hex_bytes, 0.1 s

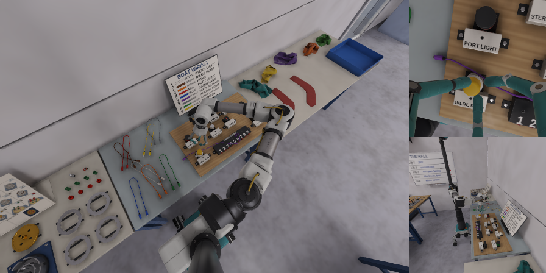R -45 968 464, -12 99 -3, 95 12 28, 23, tips 0 -18 199, 16 9 199, -16 9 199. Base. Camera 1102, 0 89 46, 100 0 0

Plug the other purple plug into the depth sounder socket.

7F176884E8917D7746DD6800800800800800800800800800800800800
